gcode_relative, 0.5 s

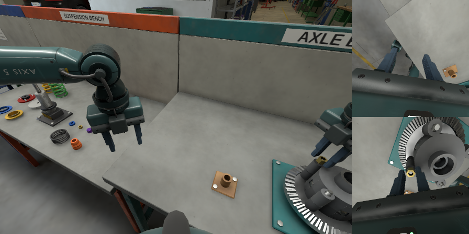R 354 -379 143, 0 0 -100, -97 -25 0, 24. L 386 133 164, 0 0 -100, 36 -93 0, 58. Base. Camera 114 0 478, 77 0 -64, 0 -100 0

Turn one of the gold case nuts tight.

T1 G91 G1 X0.0 Y0.0 Z0.0 A0.0 B-0.1 C62.4 S24.2
